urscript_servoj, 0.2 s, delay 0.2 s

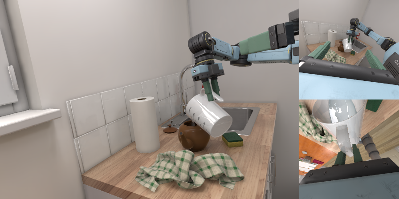R joints 90 74 -76 111 -71 98 110, 367 -335 249, -9 25 -97, -94 -34 0, 22. L joints 47 26 -12 109 -71 75 -26, 421 79 412, 0 -100 -7, -100 0 7, 110. Torso joints 386. Camera 649 359 403, -7 -98 -18, -99 9 -12
servoj([1.5697, 1.2884, -1.3272, 1.9390, -1.2313, 1.7062, 1.9251]) # right
rq_move(205) # right
servoj([0.8161, 0.4461, -0.2127, 1.9088, -1.2327, 1.3040, -0.4464]) # left
rq_move(0) # left
set_torso([0.386])

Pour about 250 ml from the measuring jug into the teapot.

servoj([1.5688, 1.2914, -1.3178, 1.8974, -1.1929, 1.7173, 1.8919]) # right
rq_move(254) # right
servoj([0.8153, 0.4467, -0.2119, 1.9099, -1.2322, 1.3041, -0.4462]) # left
